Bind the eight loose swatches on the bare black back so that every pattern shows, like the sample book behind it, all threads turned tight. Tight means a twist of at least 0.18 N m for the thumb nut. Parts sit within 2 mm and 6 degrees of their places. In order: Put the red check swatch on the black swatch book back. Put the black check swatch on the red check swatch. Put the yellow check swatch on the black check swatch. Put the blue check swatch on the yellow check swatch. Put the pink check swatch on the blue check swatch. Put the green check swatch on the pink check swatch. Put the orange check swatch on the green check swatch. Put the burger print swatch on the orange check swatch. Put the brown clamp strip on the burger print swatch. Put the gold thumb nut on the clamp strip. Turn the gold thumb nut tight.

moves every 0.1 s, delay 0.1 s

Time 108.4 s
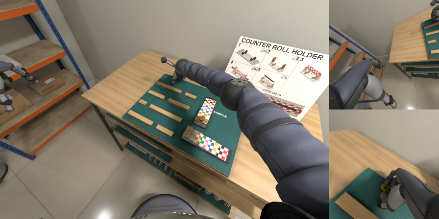C550 R515634423475596510536500593013t517527606i517568607m507543573r490540565l479539559e553568325 L391570329500600500506500400096t515512623i523394624m506394625r490460567l479461560e363567245 E497551

R500488499t501503499i501496499m500500497r500500497e508489502
R500478499t500504499i500496499m500500497r500500497l501501498e511483504
R500471498500499500500m500500497l501501498e515480503
R501471491500497500500i500496499m500500497r500500497l500501498
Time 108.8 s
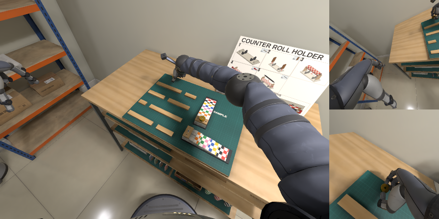C550 R515628423474596510536500593011t517528606i518566607m507543570r490540561l479540556e556564326 L391570329500600500506500400096t515512623i523394624m506394625r490460567l479461560e363567245 E497551

R502476481500494500500m500500497r500500497l500500498
R505485468500489500500t501504499m500500497l500500498
R506492456500485500500m500500497r500501498l500501498
R506497449499482501500e554488486
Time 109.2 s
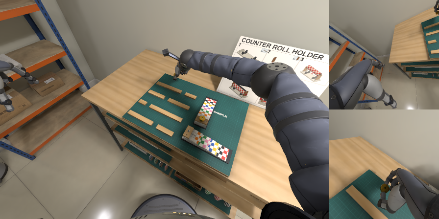C550 R516619413474596508525499597011t517528606i517566607m507543566r490540558l479540553e571555325 L391570329500600500506500400096t515512623i523394624m506394625r490460567l479461560e363567245 E497551

R506499447499481501500i501495499m500501498r500501499l500501498e548489484
R506500447499481500500
R505500447499481500500r499501499
R505500447499481500500
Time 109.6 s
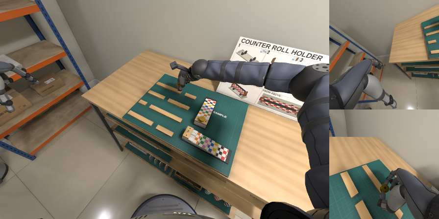C550 R519620390473596500499500600011t518528606i518566608m507544563r491541557l478542551e592552319 L391571329500600500506500400096t515512623i523394624m506394625r490460567l479461560e363567245 E497551

R506499447500481500500e533494480
R506500447500482500500t500505498m500501499r500502499e531493479
R505500447499482501500e528496479
R505499448499481501500e525495477
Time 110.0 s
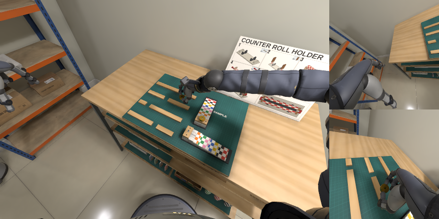C550 R521619367474596493473499596012t517529606i518566608m507545563r490542556l478542551e606550310 L391570329500600500506500400096t515512623i523394624m506394625r490460567l479461560e363567245 E497551

R505499448499481500500e523496478
R505500447499481500500e520496479
R505500448500481500500e519494479
R505500451500482500500e517495480
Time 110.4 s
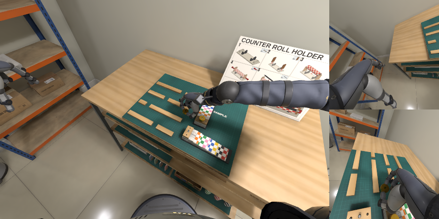C550 R523619345476596486448500585012t517529606i518566608m507545563r490543556l478542551e617548300 L391570329500600500506500400096t515512623i523394624m506394625r490460567l479461560e363567245 E497551

R504501456499484500500
R503501469499489500500
R502503481499493500500
R501504492
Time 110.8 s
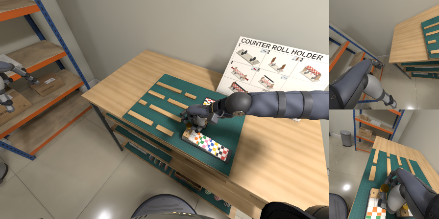C550 R525619329480596482432500574012t517529606i518566608m507545563r490543556l478542551e623547293 L391570329500600500506500400096t515512623i523394624m506394625r490460567l479461560e363567245 E497551

R500504497
R500503500
R500502500
hold
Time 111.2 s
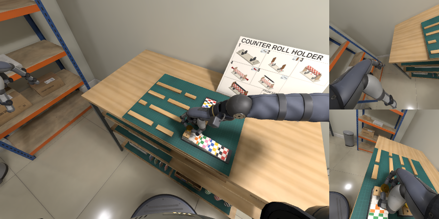C550 R525621327480596481431500572012t517529606i518566608m507545563r490543556l478542551e623548292 L391571329500600500506500400096t515512623i523394624m506394625r490460567l479461560e363567245 E497551

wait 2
R500501500
R500502500501500501500
R500503500
R500504500
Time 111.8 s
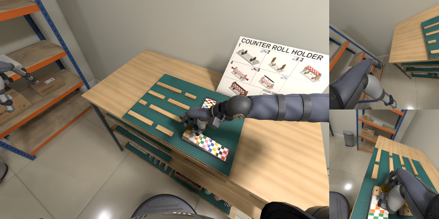C550 R525621327480596481431500572012t517529606i518566608m507545563r490543556l478542551e623548292 L391571329500600500506500400096t515512623i523394624m506394625r490460567l479461560e363567245 E497551

R500505500
R500504500
R500502500
hold
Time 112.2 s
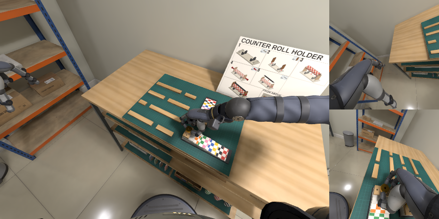C550 R525623327479596481431499572012t517529606i518566608m507545563r490543556l478542551e623549293 L391571329500600500506500400096t515512623i523394624m506394625r490460567l479461560e363567245 E497551

hold
R500501500
R500503500501500501500
R500504499
R500503499t500503499i500497498
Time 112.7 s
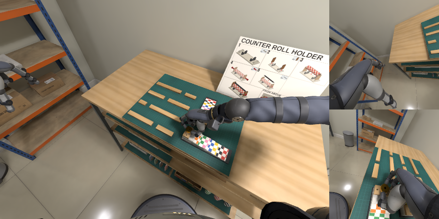C550 R525624327479596482431498572012t517529606i518566608m507545563r490543556l478542551e623550293 L391571329500600500506500400096t515512623i523394624m506394625r490460567l479461560e363567245 E497551

R500502500t500501500i500499500
Rt500499500i500501500
Rt500498500i500502500
Rt500496501i500503500
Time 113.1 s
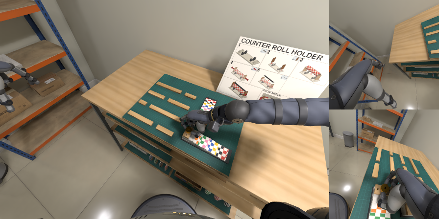C550 R525625327478596482431498572013t517528606i517567608m507545563r490543556l478542551e623551293 L391570329500600500506500400096t515512623i523394624m506394625r490460567l479461560e363567245 E497551

Rt500495502i500504500
Rt499495500i499505500m500499505r500498503l500499504
Rm500498507r500497504l500499503
Rt500498499m500499508r500498507l501498506
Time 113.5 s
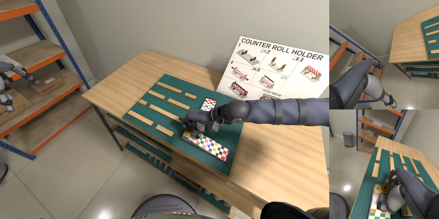C550 R525625327478596482431498572021t517522607i517572608m507544565r490542558l478541553e623551292 L391571329500600500506500400096t515512623i523394624m506394625r490460567l479461560e363567245 E497551

Rm500500506r500500504l500500503
R500499500t500499500m500500505r500500503l500500503 Lt500496501i500507501m500504500
R500496500r500500502l500500502 Lt500489501i500508501m500512500
R500492500t500497500i500503500r500499503 Lt500489501i501510501m500512500
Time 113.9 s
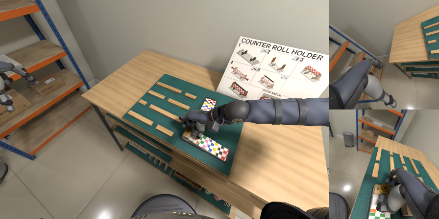C550 R525625327478596482431498572022t517521606i516573608m507544573r490541563l478540557e623551292 L391571329500600500506500400096t515510624i523399625m506396625r490460567l479461560e363567245 E497551

R500485500t500497500r500500502 Lt500487500i501512500m500512500
R500480500i500504499r500500502l500500501 Lt500488500i500512500m500512500
R500477500t499496502i499504501 Lt500487500i500511500m500512500
R500477499i499504502e502487496 Lt500486500i500512500m500512500
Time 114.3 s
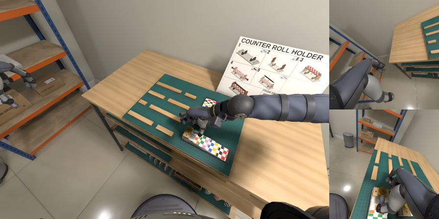C550 R525618327478596482431498572027t517518606i516576607m507543574r490540566l478540559e624548291 L391571329500600500506500400066t515494624i524413625m506413625r490460567l479461560e363567245 E497551

R501483500t499496503i499503503l501499501 Lt500488500i500512500m500512500
R500489500 Lt500501500i500500499m500501500
Lt500491499i499504499m500505499r500500498l500500499
R500498500 Lt500499500i500504500m500504500r500500499
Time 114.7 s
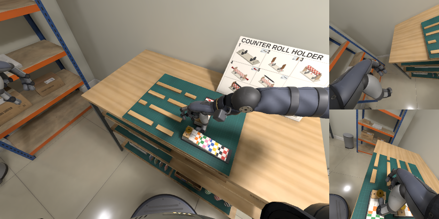C550 R525611327478596482431498572033t515513610i515580610m507543574r490540566l479539560e625544290 L391570329500600500506500400047t515484624i524422625m506423625r490460566l479461560e363567245 E497551

Lt500496500i500504500
Lt500499500i500500501m500501500
L501500500t501484497i499506499m500506498r500499499l500500499
R502501499500499500500 L507502500500501500500t500496500i500502500m500503500r500499500l500500501
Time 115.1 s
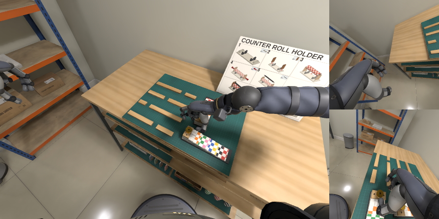C550 R525611327478596482431498572034t515513610i515580611m507543574r490540566l479539560e625544290 L391570329500600500506500400038t515479624i523426625m506427625r490460565l479461559e363567245 E497551

R505501498501497500500 L516504500t501488498i500508499m500507499r500499498l500500499
R509502496501495499500 L529508499500503500500t499508501i501498500m501497501r500500501l500500501
R512502494502493498500 L541511499500504500500e504508516
R514503493502492498500 L549513499500504500500i500496501e507514525
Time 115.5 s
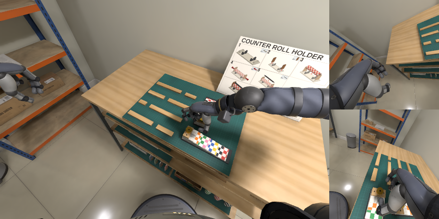C550 R528612326480596482427498569034t515513610i515580611m507543574r490540566l479539560e626544288 L400573329500600500503500400027t515473623i524430625m506431625r490459565l478461559e363567247 E497551

R514503493502492498500 L551514499500504500500e511518532
R515503493502491498500 L552515499500505500500
R515503492502491498500 L552515499500505499500
R515503492502491498500 L552514499500505499500e518513536
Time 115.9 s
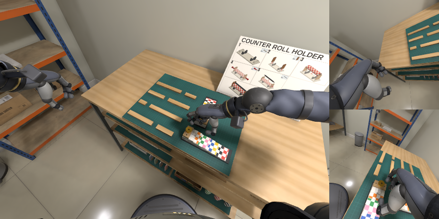C550 R534613323485598483419498559034t515513610i515580611m507543574r490540566l479539560e629545282 L421579329499600500496500400036t515479624i523428626m507428625r490459566l478461560e368574259 E497551

R514504492502491498500 L552514499500505500500e517506535
R515504493503491498500 L552514499500505500500e517500535
R515503493503492498500 L552514499500505500500e520499536
R515503492502492498500 L551514499500505499500e525501536
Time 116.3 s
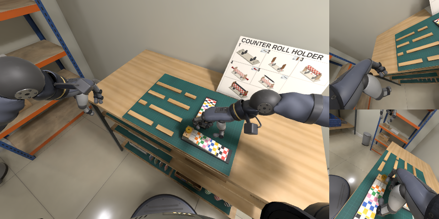C550 R541614320490599486412498548034t515513610i515580611m507543574r490540566l479539560e632546277 L444585328499600500489500401036t515479624i523428626m507428625r490459566l478461560e376577275 E497551

R515503492502491498500 L552514499500505499500e527501536
R515504493503491498500 L552515499500505500500e532501537
R515503493503491499500 L552515499500505500500e533498535
R515503492503491499500 L552515499500505499500e534498532
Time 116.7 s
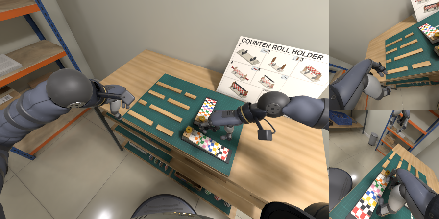C550 R547616317495599489407499536034t515513610i515580611m507543574r490540566l479539560e634547271 L466591328499600500482500402036t515479624i523428626m507428625r490459566l478461560e387577291 E497551

R515503492503492499500 L551514498500505499500e539502529
R514503492503492498500 L551514498500505500500
R514503492502491499500 L551514499500505500500
R515504492502491499500 L552514499500505499500
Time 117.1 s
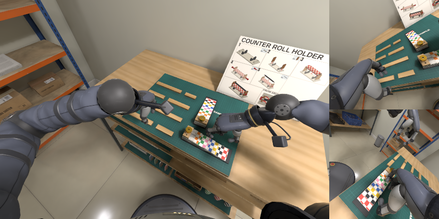C550 R554617314498600493403499524034t515513610i515580611m507543574r490540566l479539560e636549264 L488597327499600500475500403036t515479624i523428626m507428625r490459566l478461560e404578304 E497551

R515504493503492499500 L552515499500505499500
R515503493503491499500 L552515498500504500500e544503513
R515503492503491499500 L550514498500504500500e540491514
R514505493503492499500 L546515499501504499500e534491511
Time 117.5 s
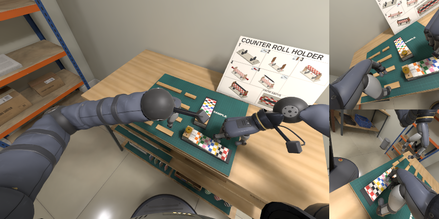C550 R560619311499600497401500511034t515513610i515580611m507543574r490540566l479539560e637550258 L510604327499600499469499405036t515479624i523428626m507428625r490459566l478461560e424582311 E497551

R511509494502494500500 L539518499501504499500
R507513496501496500500 L526521500
R504516498 L513522500500502500500
R501514499 L504518500
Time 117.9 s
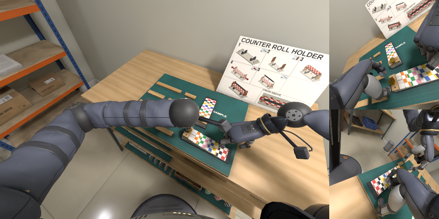C550 R564623308500600500400500503034t515513610i515580611m507543574r490540566l479539560e638551254 L524612327499600500464500407036t515479624i523428626m507428625r490459566l478461560e436581314 E497551

R500510500 L500512500500500499500
R500505500501499500500 L499506500
hold
R499500500500500500500
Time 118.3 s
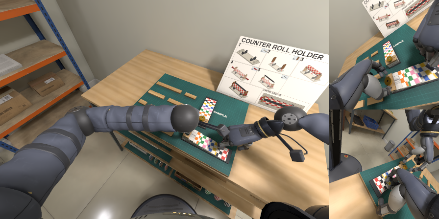C550 R565627308500600500400500502034t515513610i515580611m507543574r490540566l479539560e638551256 L525616327500600500464500407036t515479624i523428626m507428625r490459566l478461560e437584312 E497551

hold
hold
R500502499 L499501500
R500505499 L499503500
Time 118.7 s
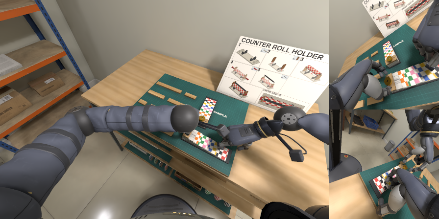C550 R565627308500600500400500502034t515513610i515580611m507543574r490540566l479539560e638551256 L525616327500600500464500407036t515479624i523428626m507428625r490459566l478461560e437584312 E497551

R500509500 L500505500
R500511500 L500506501
R500510500 L500506501
R500508500 L499505500500497500500
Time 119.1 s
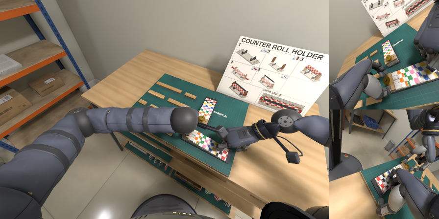C550 R565631308500600500400500502034t515513610i515580611m507543574r490540566l479539560e637551257 L525619327500600500464500407036t515479624i523428626m507428625r490459566l478461560e436585312 E497551

R500505500 L500502500500479500500
R500505500 L501501500500462500500e535504499
R501505500 L502501499500470500500e528496502
Ri500503502 L501501500
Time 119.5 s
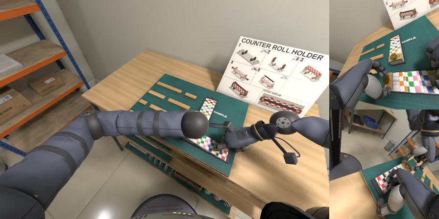C550 R564632309499600500400499502033t515513610i516578609m507543574r490540566l479539560e638552259 L525620327501600500497500400036t515479624i523428626m507428625r490459566l478461560e444587311 E497551

Ri499503503 L499502501e502494503
hold
Lt500495500i500506499m500505500
Ri499504503
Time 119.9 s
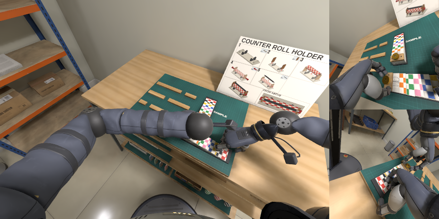C550 R565632309499600500400499502033t515513610i516578609m507543574r490540566l479539560e638551258 L525620327500600500501500400036t515479624i523428626m507428625r490459566l478461560e446585312 E497551

Li500506500m500505500
Ri499504504 Lt500496500i500504500m500505500
Ri499505504 Li500504500m500505500
Lt500497500i500505500m500505500
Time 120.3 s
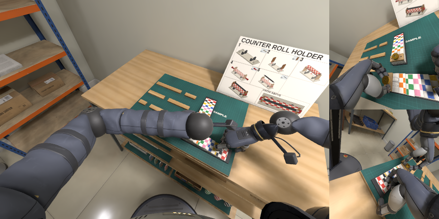C550 R564632309499600500400499502033t515513610i516579609m507543574r490540566l479539560e637551258 L525620327500600500501500400023t515473624i524435625m507435625r490459566l478461560e446585312 E497551

Lt500499500i500501500m499501500
Ri499506504 Lt501494499i499503499m499503499r500500499l501500499
Lt501488497i499505498m499505497r500500497l501500497
Ri499507504 Lt501487496i499506498m500506497
L500500501500511500500t501486496i499508498m500507497r500500497l501500497
L500500501500531500500t501487497r500500497l501500497
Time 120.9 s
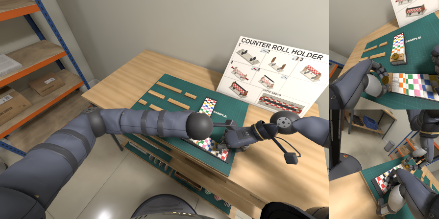C550 R564632309498600500400498502033t515513610i515579610m507543574r490540566l479539560e637551258 L525620327500600500501500400020t515471624i523436625m506437625r490460563l479461557e446585312 E497551

Ri499507503 L499500501500547500500
L499500501500552500500r500500497l500500498e455482502
Ri499508503 L499500501499552500500r500500497l500500498
Ri498508503 L500500501499551500500
